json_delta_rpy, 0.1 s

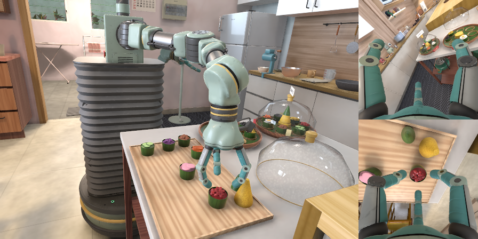R 185 -827 800, 3 -9 -100, -27 -96 8, 57, tips 0 -36 147, 32 18 147, -31 18 146. L 433 26 998, 52 -85 -7, -85 -51 -12, 142, tips 0 82 147, 71 -41 147, -71 -41 147. Base. Camera -57 -1217 1110, 29 89 -35, 95 -30 5

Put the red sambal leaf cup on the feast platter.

{"right": {"position": {"x": 0.0, "y": 0.3, "z": -0.9}}}
